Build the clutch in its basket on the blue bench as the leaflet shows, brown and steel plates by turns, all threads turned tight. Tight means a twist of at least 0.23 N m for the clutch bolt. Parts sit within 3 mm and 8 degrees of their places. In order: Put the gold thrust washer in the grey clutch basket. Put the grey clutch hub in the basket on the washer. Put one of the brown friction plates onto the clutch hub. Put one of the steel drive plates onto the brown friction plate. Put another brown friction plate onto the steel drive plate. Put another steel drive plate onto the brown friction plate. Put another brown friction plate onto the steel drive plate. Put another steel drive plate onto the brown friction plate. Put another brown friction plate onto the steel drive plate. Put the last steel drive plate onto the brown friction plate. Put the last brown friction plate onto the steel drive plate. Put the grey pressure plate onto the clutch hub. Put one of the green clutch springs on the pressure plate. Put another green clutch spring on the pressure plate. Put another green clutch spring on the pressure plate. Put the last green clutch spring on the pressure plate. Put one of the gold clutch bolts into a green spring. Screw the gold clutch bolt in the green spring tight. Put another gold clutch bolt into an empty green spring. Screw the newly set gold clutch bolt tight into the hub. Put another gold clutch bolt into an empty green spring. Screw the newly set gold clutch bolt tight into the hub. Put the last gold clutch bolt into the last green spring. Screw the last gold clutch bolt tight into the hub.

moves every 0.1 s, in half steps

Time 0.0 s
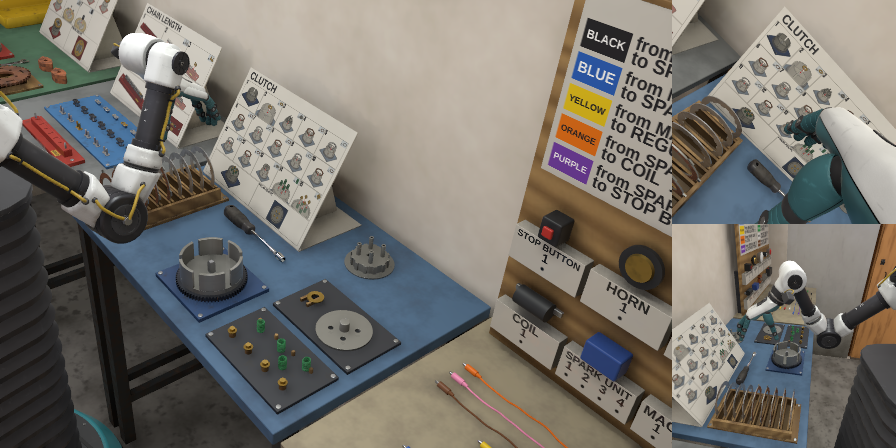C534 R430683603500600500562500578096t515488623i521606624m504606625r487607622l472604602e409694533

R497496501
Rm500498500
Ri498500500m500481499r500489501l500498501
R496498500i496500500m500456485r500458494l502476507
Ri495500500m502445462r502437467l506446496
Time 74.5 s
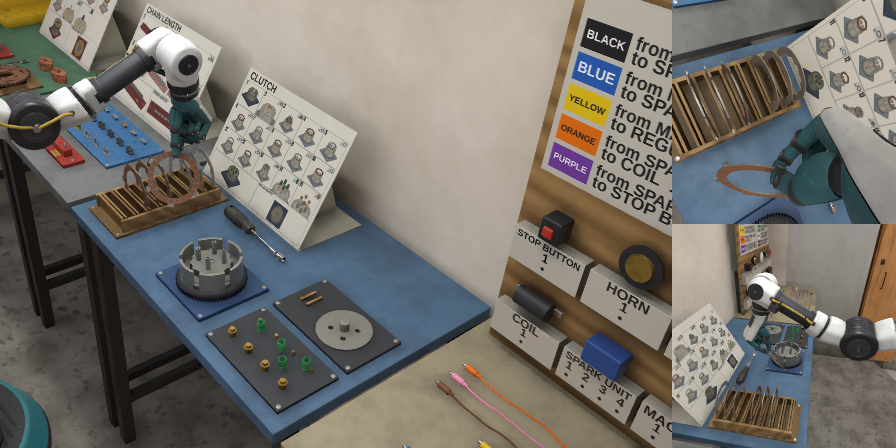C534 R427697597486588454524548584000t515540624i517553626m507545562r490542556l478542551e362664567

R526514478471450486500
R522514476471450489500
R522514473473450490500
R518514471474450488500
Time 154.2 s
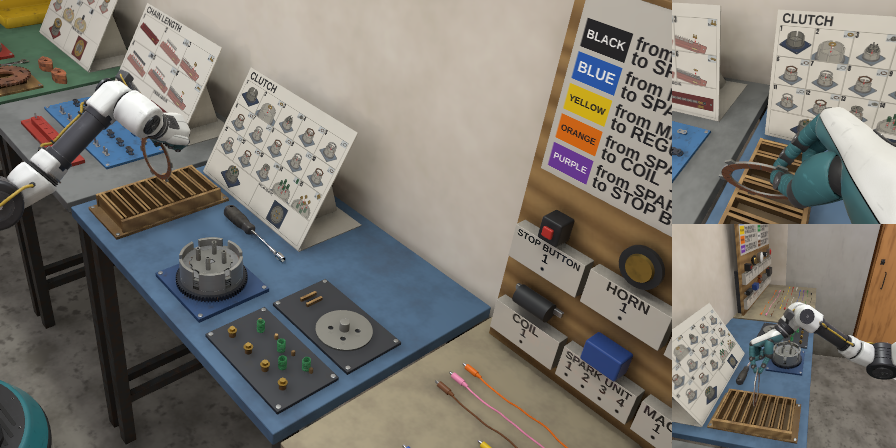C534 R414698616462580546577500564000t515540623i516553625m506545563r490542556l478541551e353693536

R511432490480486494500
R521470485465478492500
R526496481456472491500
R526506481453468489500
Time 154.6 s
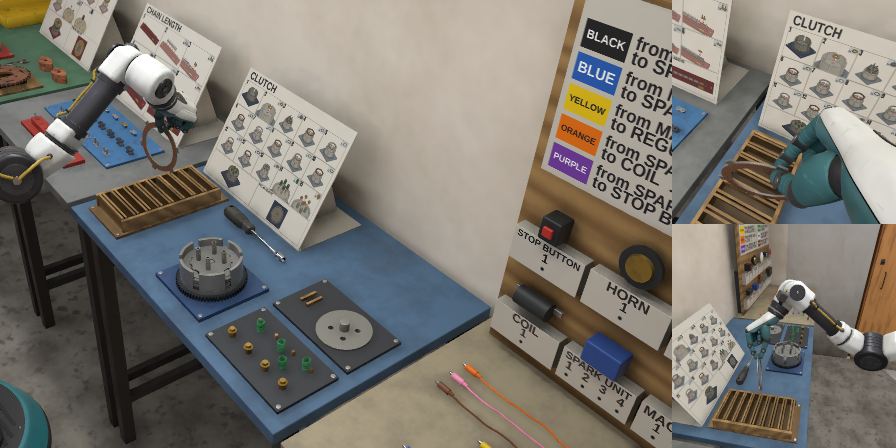C534 R418690612461590522568512573000t515540623i516553625m507545563r490542556l478541551e360682548

R524510477455466488500
R521510475458464488500
R517512473461460487500
R516512475464458486500
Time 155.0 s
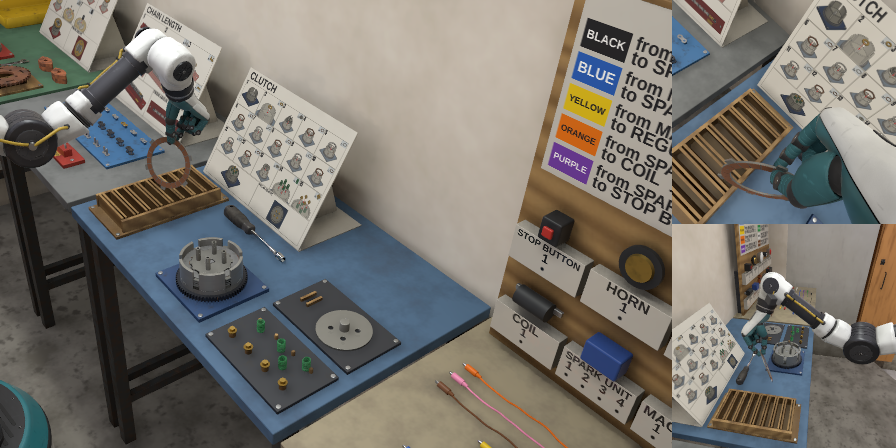C534 R424694605468593484548531582000t515540623i516553625m507545563r490542556l478541551e362670561

R517512473464456486500
R515512472465456487500
R512512470467454489500
R510512469470452488500
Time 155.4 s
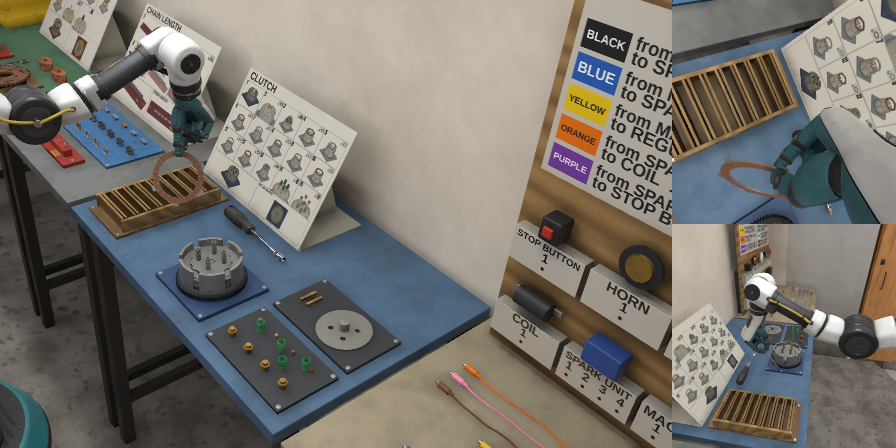C534 R428697598486587453525548584000t515540623i516553625m507545563r490542556l478541551e362663568

R509512468471450489500
R506512464473450490500
R505512463473452490500
R505512463473450490500t503507498r500501499l500501500
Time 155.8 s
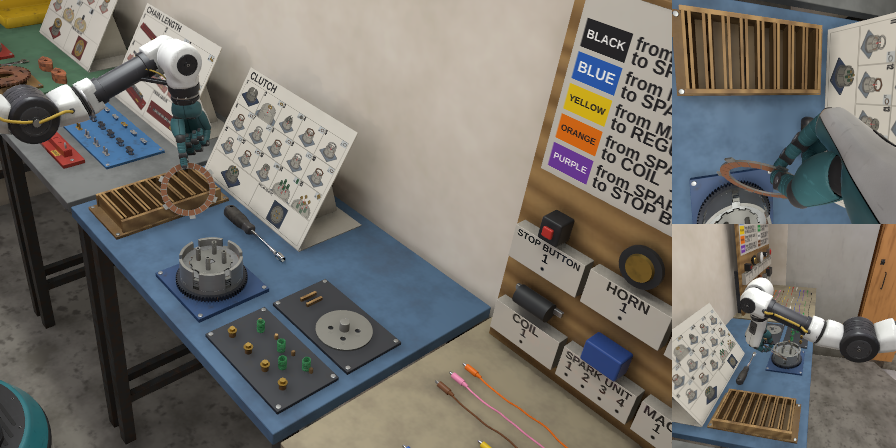C534 R432700590513576437499564577000t515540623i516553625m507545563r490542556l478541551e360665569

R503512462473450490500
R501512458476450489500
R500512455476450489500
R501512453476450489500
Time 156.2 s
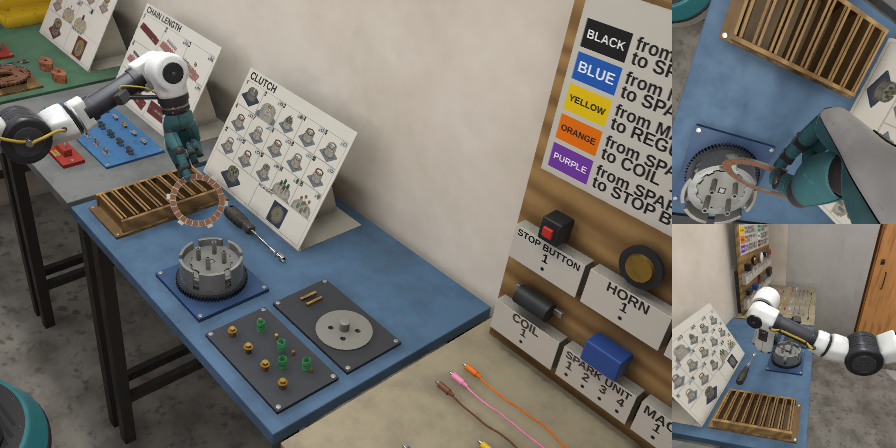C534 R434702581542562434479577560000t516540624i516553625m507545563r490543556l478542551e356676566

R500510452476450489500
R499512450475450487500
R498512447476450485500
R497512446477450483500
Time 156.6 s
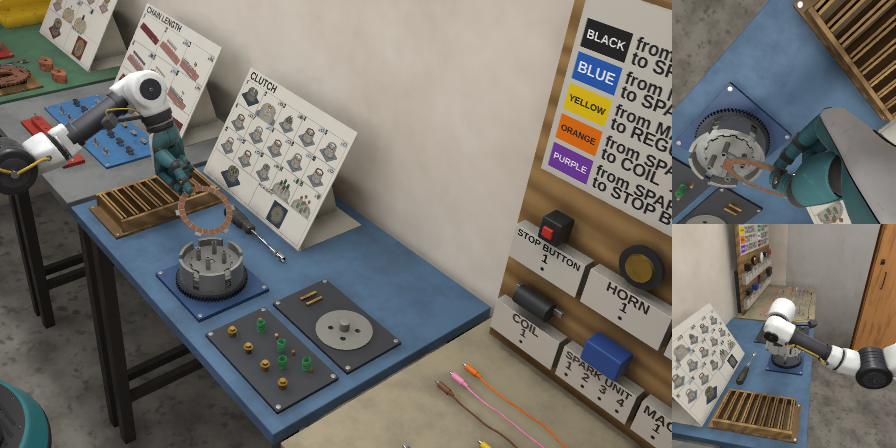C534 R436705571570547446469588536000t516540624i516553625m507545563r490543556l478542551e349689557

R498510444479450482500
R496510443481450481500
R495512437483452478500
R494512435486452474500
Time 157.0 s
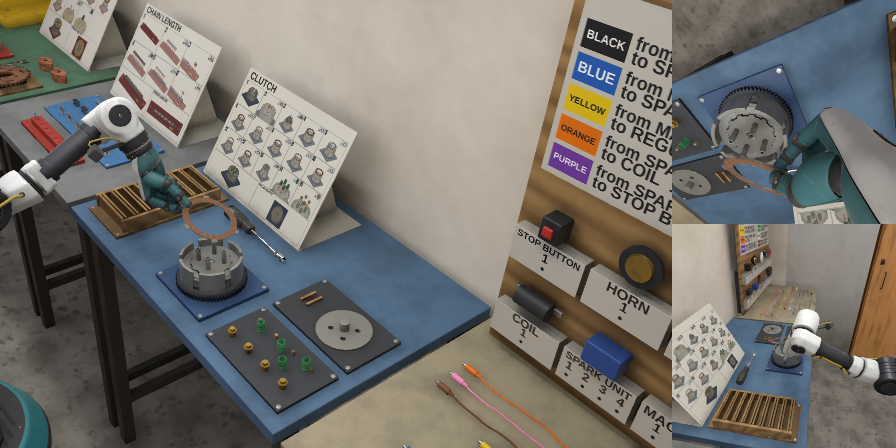C534 R436707560591529470474596513000t516539624i516553625m507545563r490543556l478542551e341701537

R494510435488452474500
R495512437490454475500
R494522454494464480500
R495534471497476486500t501508497
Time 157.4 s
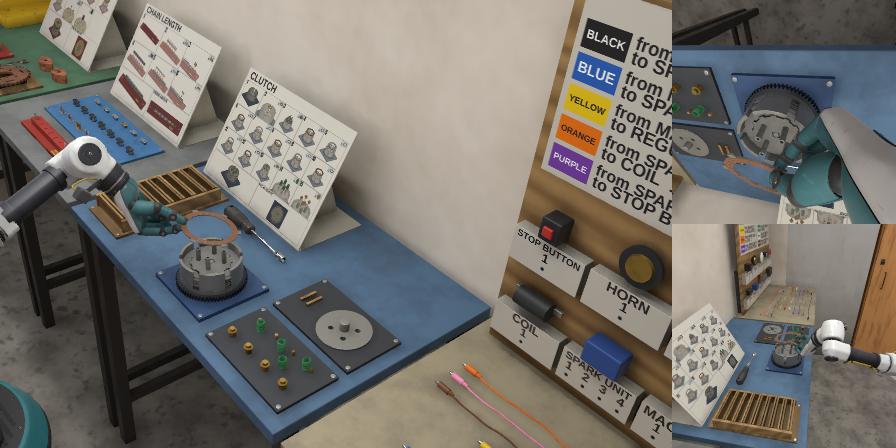C534 R436711548599511499489599500000t516539624i516553625m507545563r490543556l478542551e334702505

R496540488499488494500
R498536499
R499522502
R499506502
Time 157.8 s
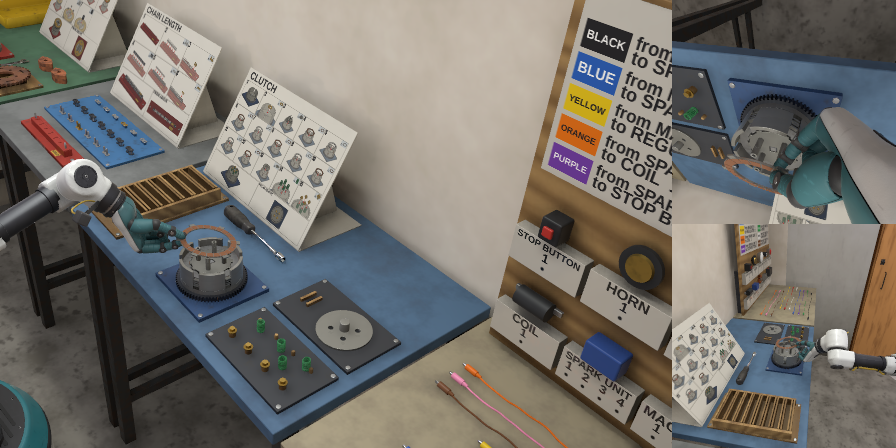C534 R436718547600509505491600499000t515540624i516553625m507545563r490543556l478542551e330703501

hold
hold
hold
hold
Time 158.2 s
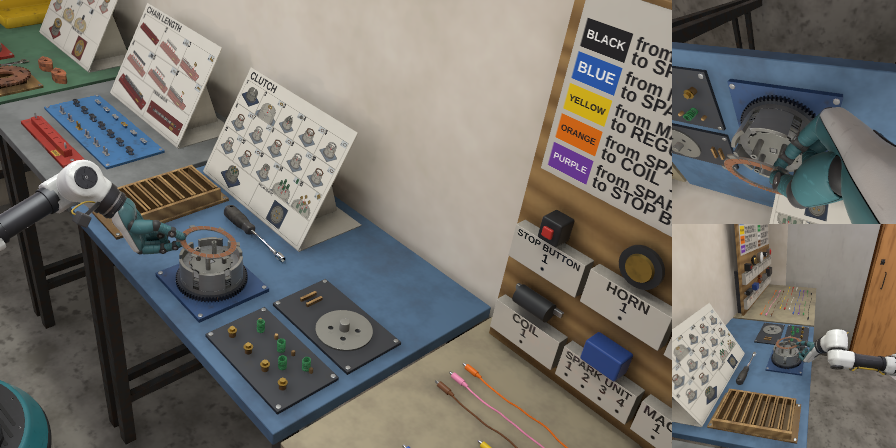C534 R436718546600509504491600499000t515540624i516553625m507545563r490543556l478542551e330703500

R501496503
hold
hold
hold
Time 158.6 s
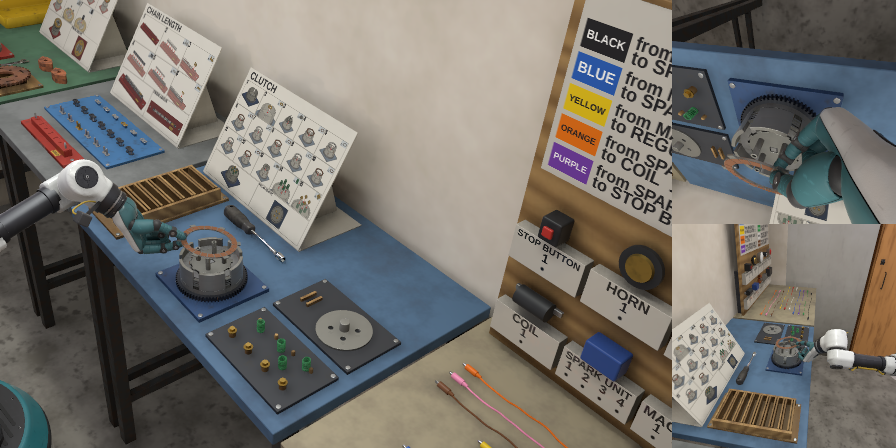C534 R436718547600509504491600499000t515540624i516553625m507545563r490543556l478542551e331703501

R498512503502502497500
R500524504505504496500
R502530504505506496500
R502526504504504498500
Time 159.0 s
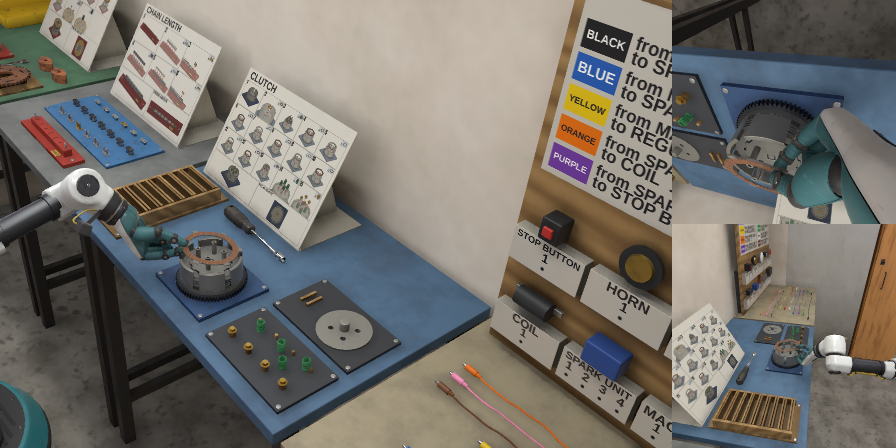C534 R437723547600506501494600502000t515540624i516553625m507545563r490543556l478542551e329704503

R499522502503502499500
R497516501
R497514501
R499512502
